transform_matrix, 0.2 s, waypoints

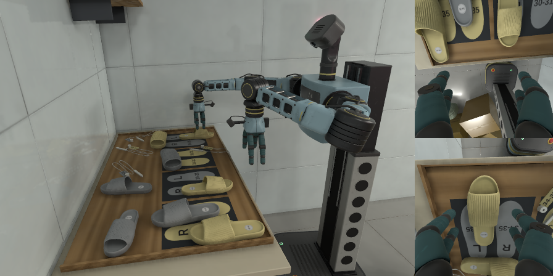R 575 -418 91, 0 0 -100, -8 100 0, 94, tips 19 -55 131, 19 55 131, -19 55 131, -19 -55 131. L 397 245 201, 0 0 -100, 0 -100 0, 112, tips 19 66 131, 19 -66 131, -19 -66 131, -19 66 131. Base. Camera 581 1103 599, -3 -93 -37, -100 4 -3
right matrix: -0.996 -0.084 0.001 0.575 -0.084 0.996 0.003 -0.418 -0.001 0.003 -1.000 0.091; gripper: 0.094; thumb: 0.019 -0.055 0.131; index: 0.019 0.055 0.131; middle: -0.019 0.055 0.131; ring: -0.019 -0.055 0.131
left matrix: 1.000 0.000 -0.002 0.397 0.000 -1.000 0.000 0.245 -0.002 0.000 -1.000 0.201; gripper: 0.112; thumb: 0.019 0.066 0.131; index: 0.019 -0.066 0.131; middle: -0.019 -0.066 0.131; ring: -0.019 0.066 0.131
base: 0.000 0.000 0.000

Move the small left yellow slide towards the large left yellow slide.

right matrix: -0.996 -0.084 0.003 0.576 -0.084 0.996 0.003 -0.419 -0.003 0.002 -1.000 0.049; thumb: 0.019 -0.056 0.132; index: 0.019 0.056 0.131; middle: -0.019 0.056 0.131; ring: -0.019 -0.056 0.131
left matrix: 1.000 0.000 -0.001 0.397 0.000 -1.000 0.000 0.245 -0.001 0.000 -1.000 0.201
